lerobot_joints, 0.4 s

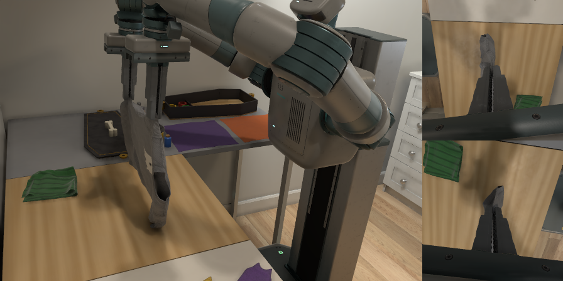R joints 118 32 -91 99 -68 98 -22, 575 -142 1059, 7 0 -100, -100 0 -7, 4. L joints 124 28 -94 93 -63 99 -13, 576 117 1102, 7 0 -100, 98 18 7, 4. Torso joints 556. Base. Camera 804 915 1423, -38 -82 -42, -92 40 6
{"right_j1.pos": 118.0, "right_j2.pos": 32.0, "right_j3.pos": -91.0, "right_j4.pos": 98.9, "right_j5.pos": -68.1, "right_j6.pos": 98.2, "right_j7.pos": -21.8, "right_grip.pos": 3, "left_j1.pos": 123.5, "left_j2.pos": 27.6, "left_j3.pos": -93.6, "left_j4.pos": 93.1, "left_j5.pos": -63.2, "left_j6.pos": 98.5, "left_j7.pos": -12.9, "left_grip.pos": 3, "t1.pos": 555.6, "forward.pos": 0.0, "left.pos": 0.0, "turn_left.pos": 0.0}

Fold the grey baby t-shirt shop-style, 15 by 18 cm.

{"right_j1.pos": 114.9, "right_j2.pos": 30.4, "right_j3.pos": -92.5, "right_j4.pos": 93.9, "right_j5.pos": -71.0, "right_j6.pos": 96.9, "right_j7.pos": -26.4, "right_grip.pos": 2, "left_j1.pos": 120.3, "left_j2.pos": 26.2, "left_j3.pos": -94.9, "left_j4.pos": 88.6, "left_j5.pos": -66.1, "left_j6.pos": 97.6, "left_j7.pos": -16.1, "left_grip.pos": 0, "t1.pos": 555.3, "forward.pos": 0.0, "left.pos": 0.0, "turn_left.pos": 0.0}
